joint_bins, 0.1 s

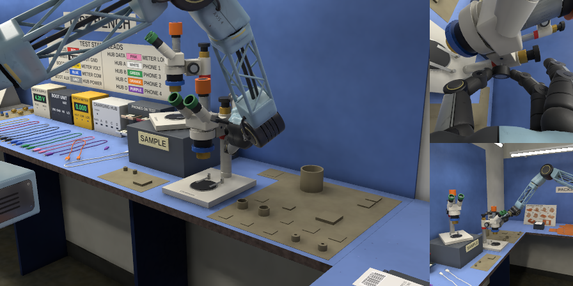R joints 36 59 22 92 86 51 -126, 904 -40 198, 62 73 -28, 47 -6 88, 33, tips 0 -30 175, 30 94 176, 0 26 177, -30 95 176. Torso joints 624. Base. Camera -322 -855 599, 78 56 -29, 58 -82 -2

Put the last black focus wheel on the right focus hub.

129 127 129 130 131 126 124 30 128 128 128 128 128 128 128 128 128 128 128 128 128 128 128 128
